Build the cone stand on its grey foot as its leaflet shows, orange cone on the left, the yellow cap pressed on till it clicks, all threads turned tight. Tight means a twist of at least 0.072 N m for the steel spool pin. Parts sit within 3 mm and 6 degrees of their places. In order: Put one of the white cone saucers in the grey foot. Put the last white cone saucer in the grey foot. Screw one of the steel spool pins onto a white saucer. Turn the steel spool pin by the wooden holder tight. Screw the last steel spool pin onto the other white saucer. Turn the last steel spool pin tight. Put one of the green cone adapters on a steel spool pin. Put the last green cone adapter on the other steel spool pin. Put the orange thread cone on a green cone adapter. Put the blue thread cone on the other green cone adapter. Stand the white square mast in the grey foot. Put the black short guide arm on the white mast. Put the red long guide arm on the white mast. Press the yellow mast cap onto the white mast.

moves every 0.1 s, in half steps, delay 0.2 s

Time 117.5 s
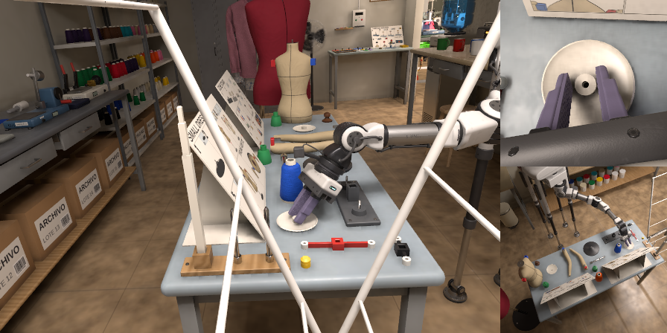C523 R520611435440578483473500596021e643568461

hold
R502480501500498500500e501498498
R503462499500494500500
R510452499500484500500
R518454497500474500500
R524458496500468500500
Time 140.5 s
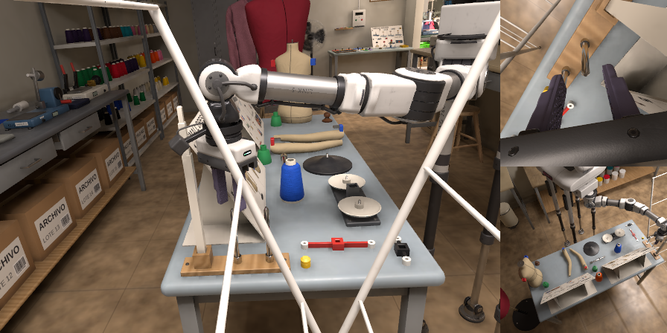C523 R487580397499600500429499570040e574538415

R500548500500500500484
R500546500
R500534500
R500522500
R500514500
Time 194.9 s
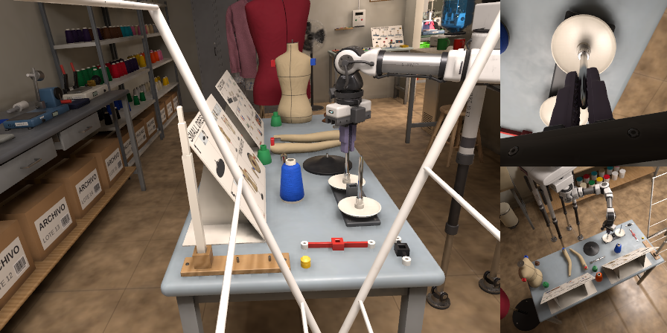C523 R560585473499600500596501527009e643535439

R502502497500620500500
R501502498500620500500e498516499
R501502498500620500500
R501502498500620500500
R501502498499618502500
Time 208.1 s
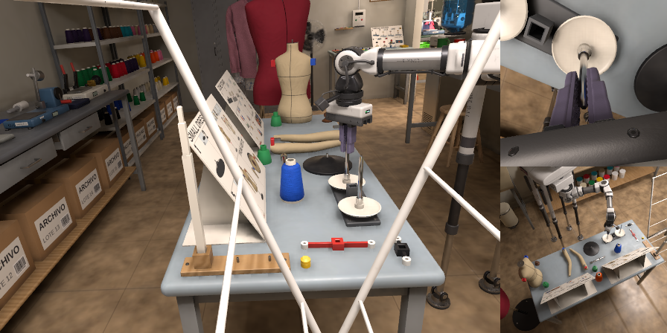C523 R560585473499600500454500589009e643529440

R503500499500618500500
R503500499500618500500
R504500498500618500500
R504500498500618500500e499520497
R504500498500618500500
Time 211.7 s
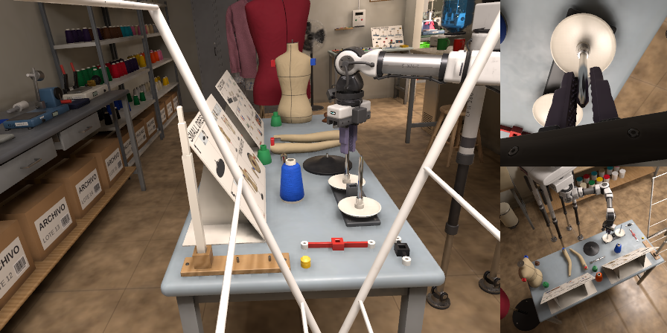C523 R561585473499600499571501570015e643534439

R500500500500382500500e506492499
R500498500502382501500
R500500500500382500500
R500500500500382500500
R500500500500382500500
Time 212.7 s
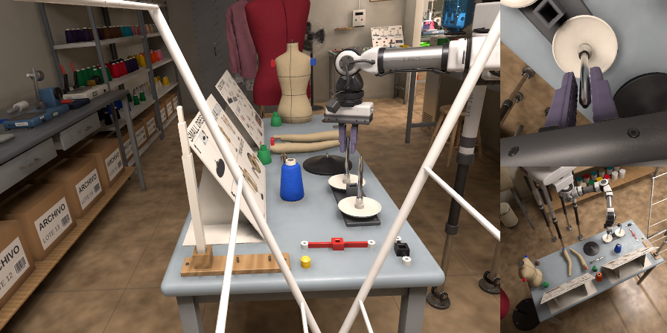C523 R561585473499600500404500527015e644525440

R500500500500382500500
R500500500500390500500
R500500500500428500500
R500500500500470500500
hold
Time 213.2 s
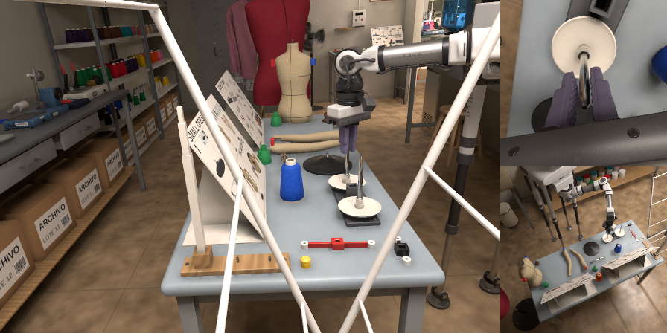C523 R561585473499600499421499438015e644520442

R500500500500500500485
hold
hold
hold
hold
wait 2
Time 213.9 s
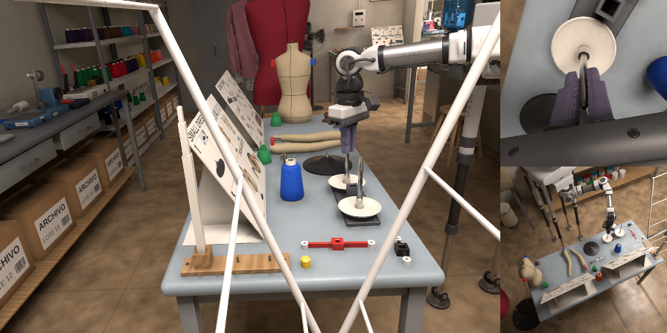C523 R561585473499600499422499438009e644520442

hold
R500500500500546500500
R500500500500594500500
R500500500500618500500
R502500501500618500500
R502500501500618500500e500528493
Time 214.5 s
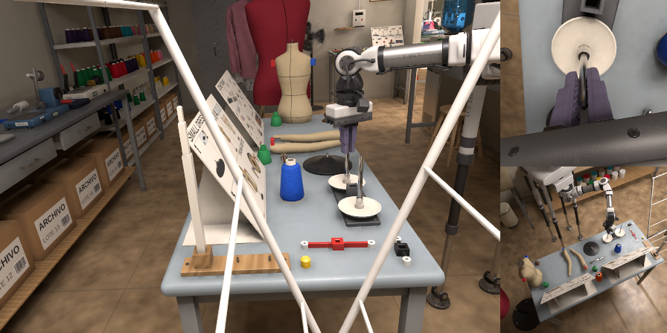C523 R560585473499600499400499495009e644523441

R502500501500618500500
R502500501500618500500
R503500502500618500500
R504500500500618500500
R504500500500618500500
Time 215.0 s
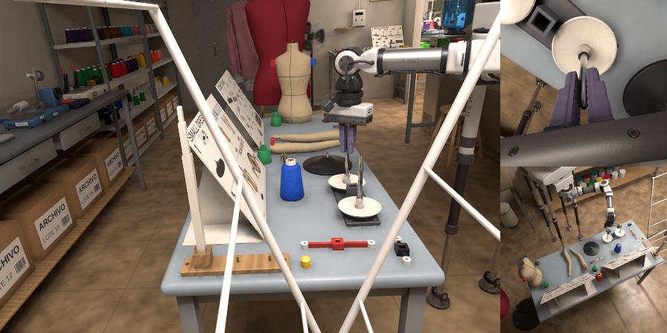C523 R560585473499600500445500584009e643529440

R504500500500618500500
R504500500500618500500
R506500499500618500500
R504498498500618500500
R504498498500618500500e499520497
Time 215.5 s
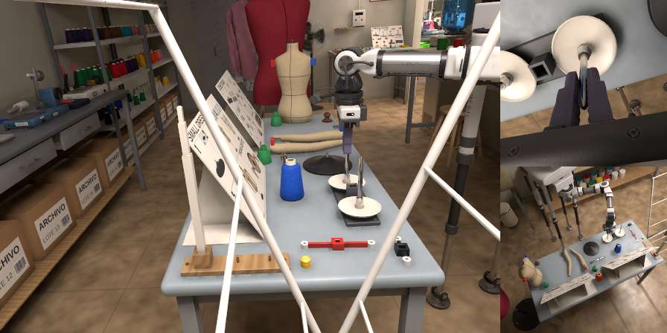C523 R560585473499600500545501589009e643532439

R504498498500618500500
R504498498500620500500
R504498498500618500500
R502498497500618500500
R502498497500618500500
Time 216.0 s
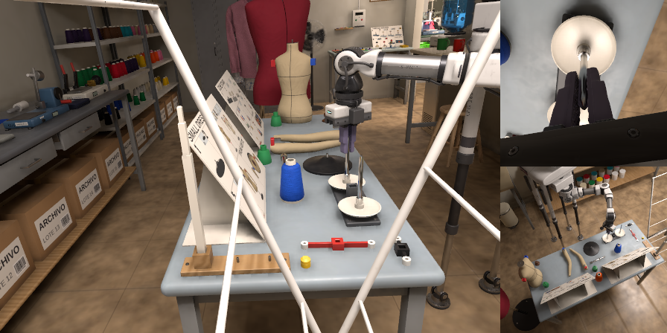C523 R560585473499600500599501516009e642536439

R502498497499618502500
R500498496499618502500
R500498496500618500500
R500498496499618502500
R499498497499618502500e497512501
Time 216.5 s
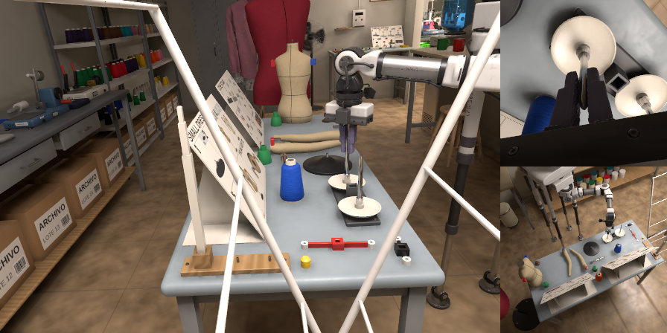C523 R561585473500600500564500423009e642538439

R499498497499610502510
R499498497499572502506
hold
hold
R498498499500500500500
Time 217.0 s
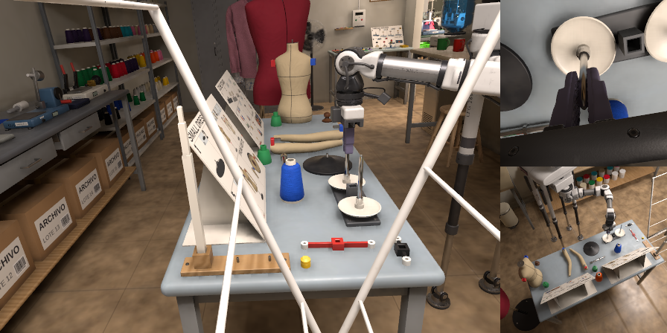C523 R561585473499600500495500400013e642540439

hold
hold
hold
R502500501500454500500
R500500500500406500500
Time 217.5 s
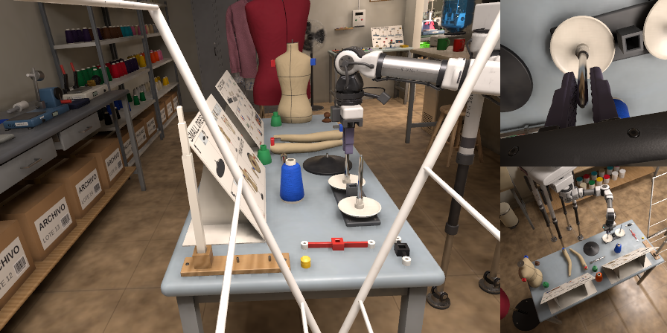C523 R561585473499600500497500400015e642540439

R500500500500382500500
R500500500500382500500
R500500500500382500500e500496500
R500500500500382500500
R500500500500382500500
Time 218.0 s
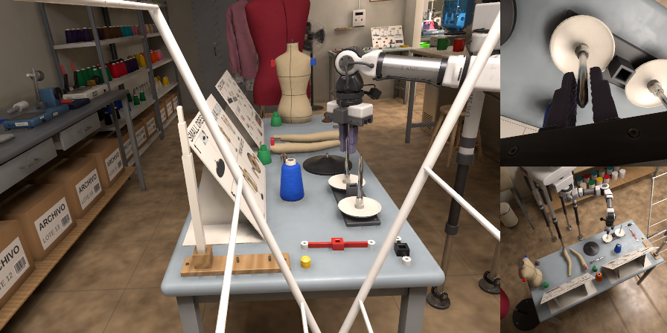C523 R561585473500600499584500445015e642538439

R500500500500382500500
R500500500502382501500
R500500500502382501500
R500500500500382500500
R500500500500382500500e499490502
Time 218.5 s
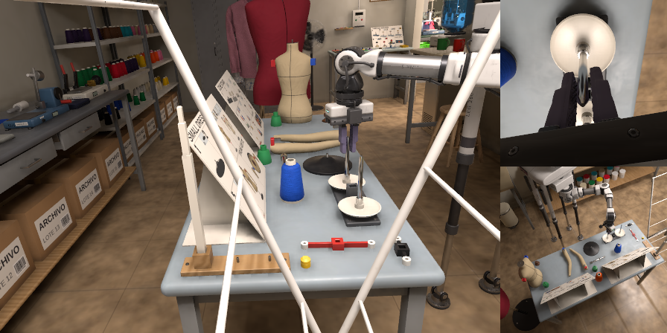C523 R561585473499600500590501544015e643535439

R500500500500382500500
R501500498500382500500
R500500500500382500500
R500500500500382500500
R500500500500382500500e502490501
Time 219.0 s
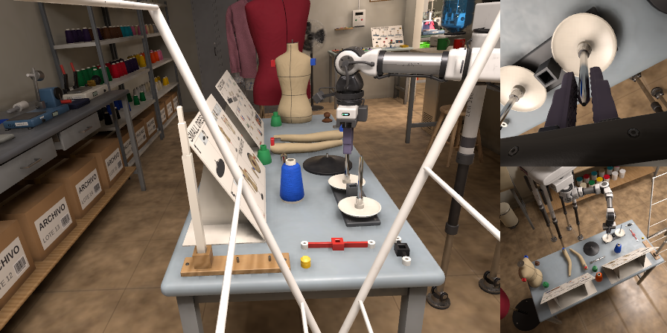C523 R561585473500600500517500599015e643532439

R500500500500382500500
R500500500500382500500
R500500500500382500500
R500498500500380500500
R500500500500380500500
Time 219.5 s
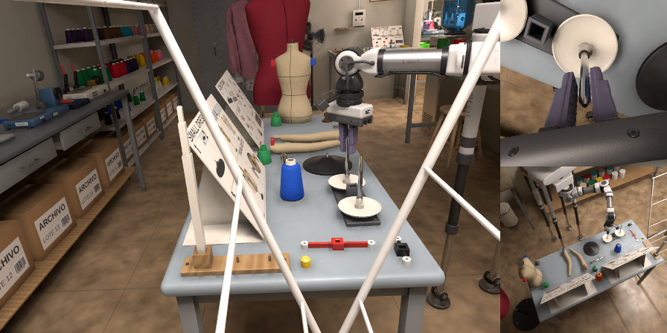C523 R561585473500600500423500564015e643528440

R500500500500382500500
R500500500500382500500e503484502
R500500500500382500500
R500500500500390500500
R500500500500428500500
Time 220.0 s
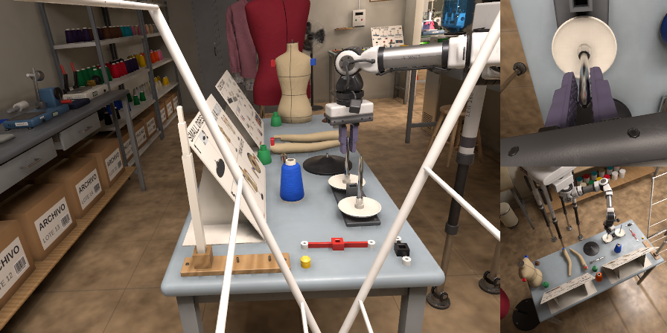C523 R561585473499600500406499466015e644523441

hold
hold
R500500500500500500485
hold
hold
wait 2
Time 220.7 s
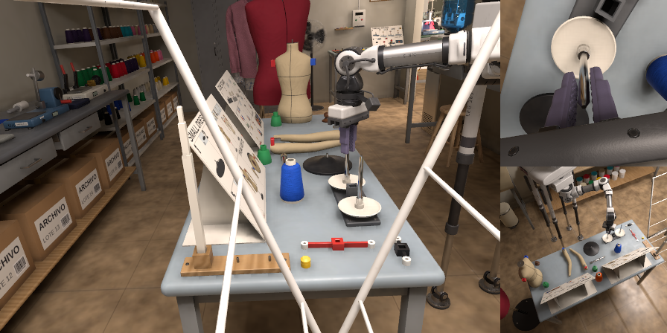C523 R561585473499600500422499438015e644521441

hold
hold
hold
R500500500500546500500
R500500500500592500500
R500500500500616500500
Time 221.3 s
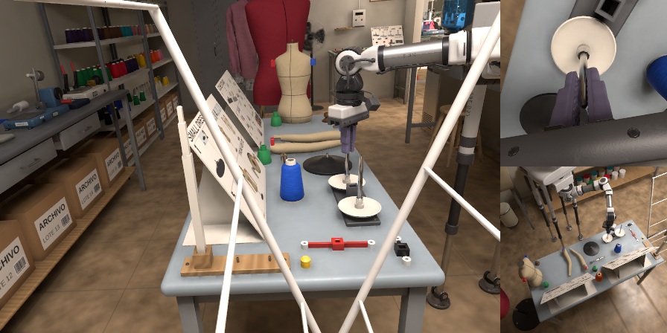C523 R561585473499600500411499455009e644521441

R502500501500616500500
R502500501500618500500e499526494
R502500501500618500500
R502500501500618500500
R503500499500616500500
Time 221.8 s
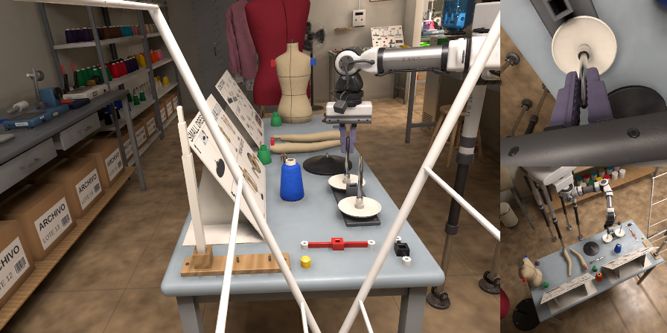C523 R560585473499600500411500545009e643527440

R503500499500616500500
R503500499500618500500
R503500499500618500500
R503500499500618500500
R503500499500616500500
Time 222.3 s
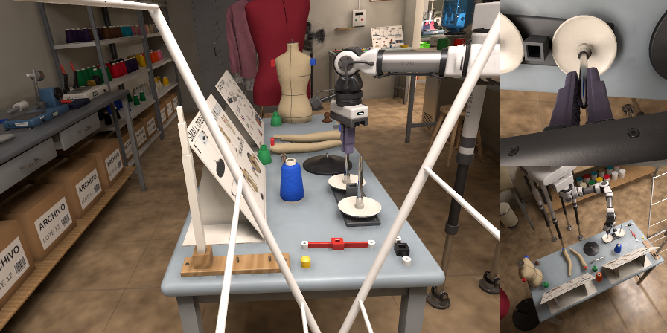C523 R560585473499600500493500600009e643531439

R504498498500616500500e499520497
R504498498500618500500
R504498498500618500500
R504498498500618500500
R502498497500616500500
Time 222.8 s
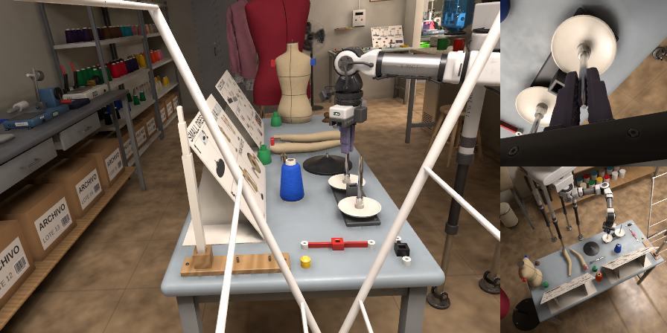C523 R560585473499600500582501557009e642535439

R502498497500616500500
R502498497500618500500
R501498498500618500500
R503498499500618500500
R502498501499618502500
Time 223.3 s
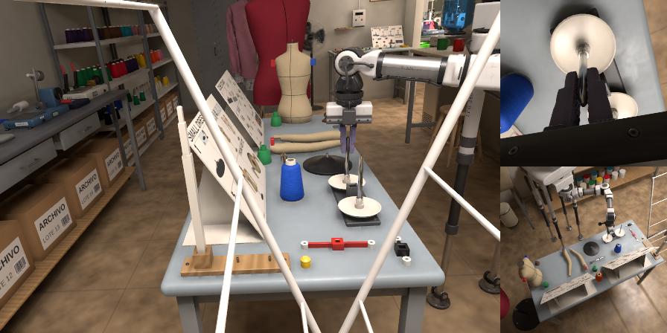C523 R560585473499600500591500459010e642538439

R503498499499610502500
R503498499500572500500
R501498498500530500500
hold
hold
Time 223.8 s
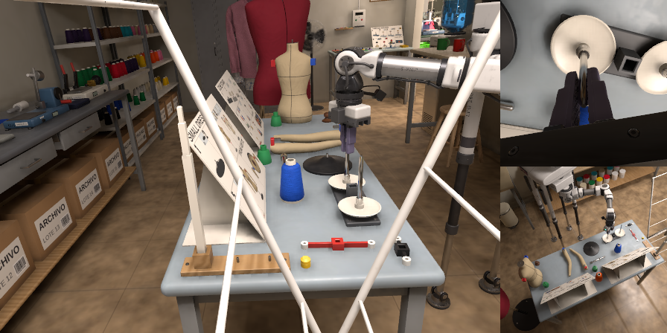C523 R561585473499600500540500408009e642539439

R501500498500500500515
hold
hold
hold
hold
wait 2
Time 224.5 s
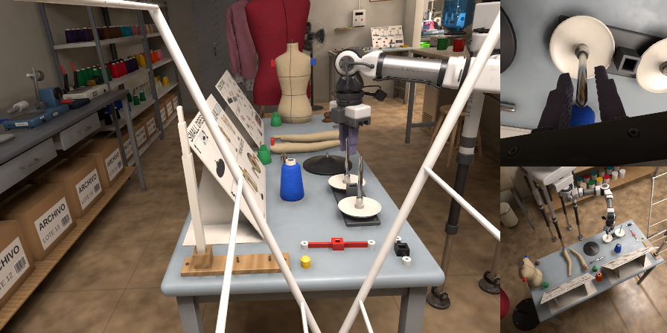C523 R561585473499600500540500408024e642539439

hold
R500478500
R500456500500498500500
R499430502500496500500e499454506
R496418507501488498500e494434513
R487426520504464493500e476436523
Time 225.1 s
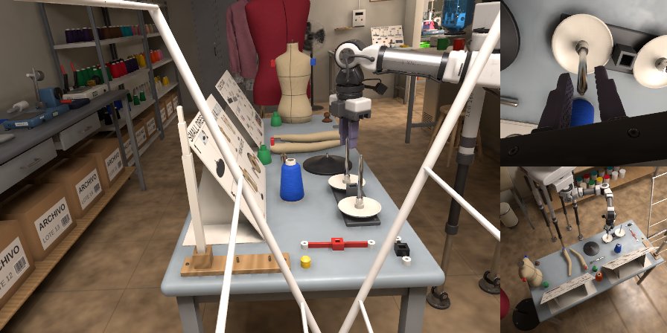C523 R561575473499600500542500409024e642534439

R478448536508438486500
R469468547509426485500
R466478552511422486528
R461488558514422490500
R455494564517422492500
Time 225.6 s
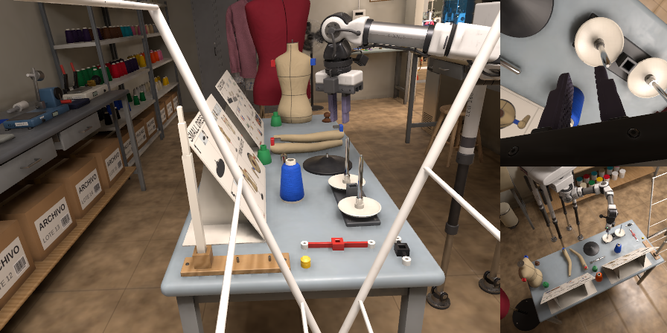C523 R555565482507599509580500440024e633523446

R446504572518424494500
R440510578517424496500
R434520584517422499500
R430526586518422502500
R427532587518422504500
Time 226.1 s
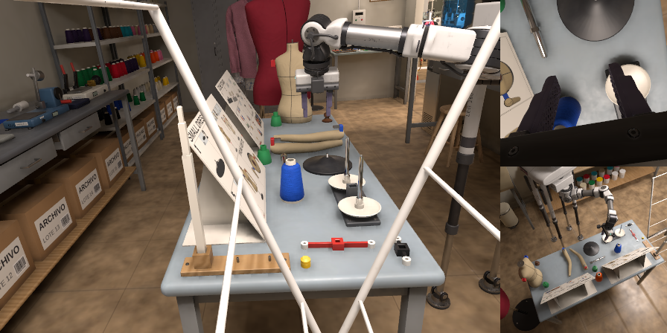C523 R538566503497596528599500511052e622525453

R426536586516422508500
R428538582515422509500
R431540577514422511500
R433540569512422515500e476480532
R437542564509422515500
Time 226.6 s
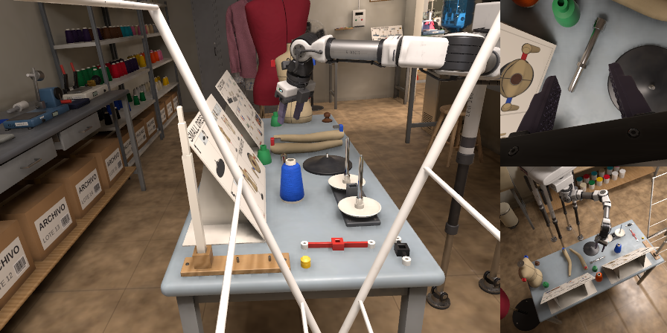C523 R521575521473591531574499567052e614527460

R441544560508422517500
R445546555506424518500
R452548548504434517500
R461548537502444515500
R476542523501462510500
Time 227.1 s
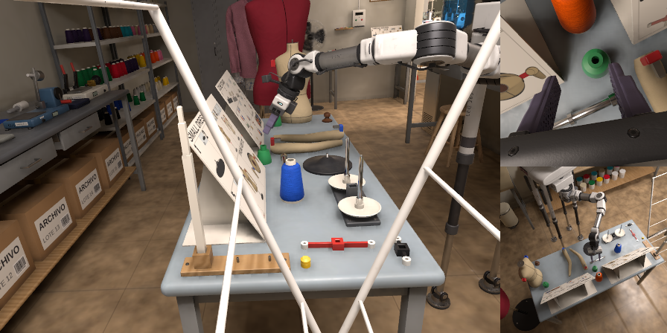C523 R506586536448585510518500598052e605520475

R488534511499478506500
R496520502
hold
R500500500
hold
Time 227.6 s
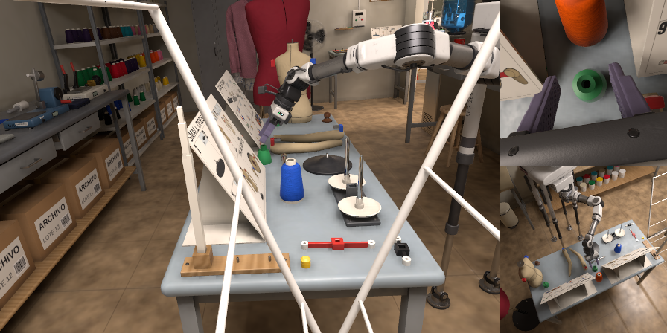C523 R503593539443582499499500600052e600522481

R498502499
R499514497
R498526496501500503484
R499530497
R500528500
R500520500
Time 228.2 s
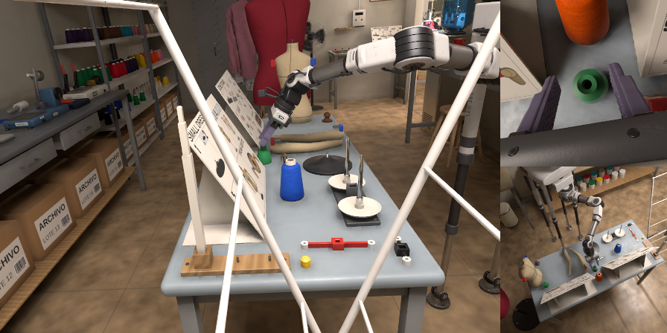C523 R502598538442581500499500600052e600524481

R500514500
R500508500
hold
hold
R500500500500500500464
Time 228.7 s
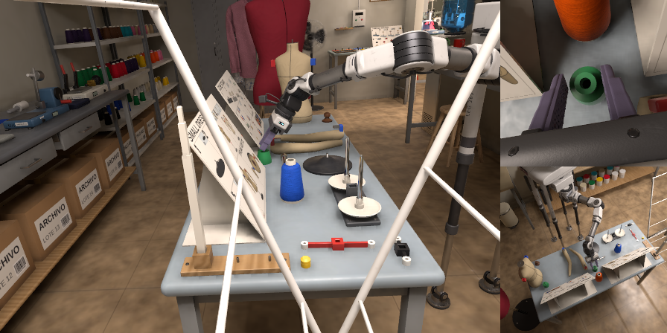C523 R502601538442581500499500600036e599526481

hold
hold
hold
hold
hold
hold
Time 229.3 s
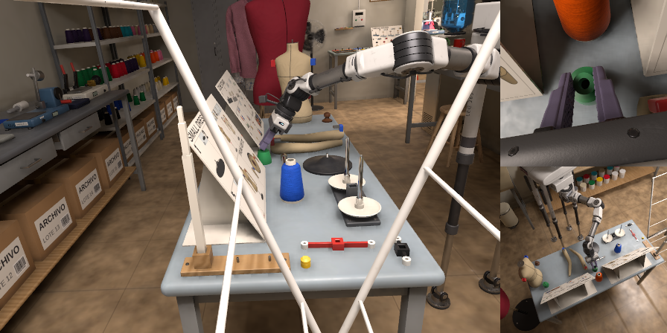C523 R502601538442581499499500600021e599526481

hold
R501480498
R504460493
R515440479500496500500
R530432462501490498500
R544430445501486498500e542468448
R552434436500482500500e547490435
R556438429500480500500e551496433
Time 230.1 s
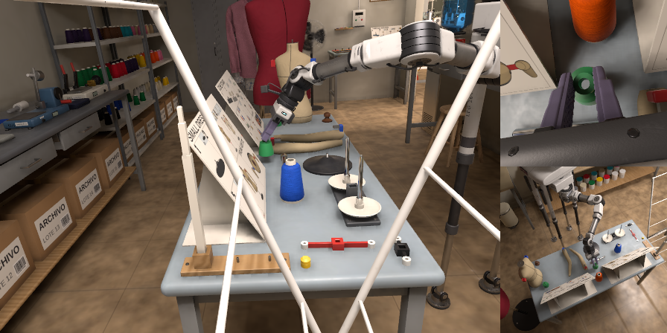C523 R507588533442581497495499600021e605518475

R557440427498480499500e553496437
R558438425498480499500e555492442
R558440425501480498500e556490448
R558440425501480498500e556500448
R559444424500480500500e558498451
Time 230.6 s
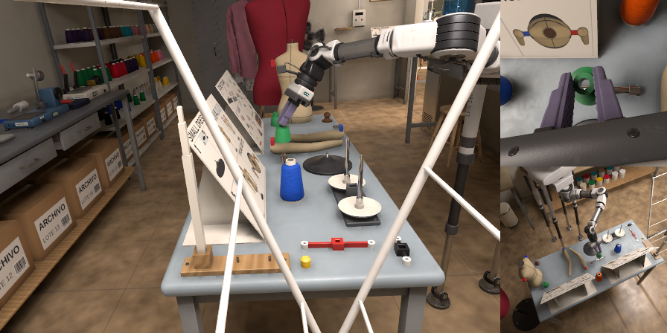C523 R522572516443581488478500598021e619516459

R563450421498480499500
R566456421498482499500e568496455
R567462419501484498500e570516452
R566470416501484498500e576514453
R567474415501484498500e584500460
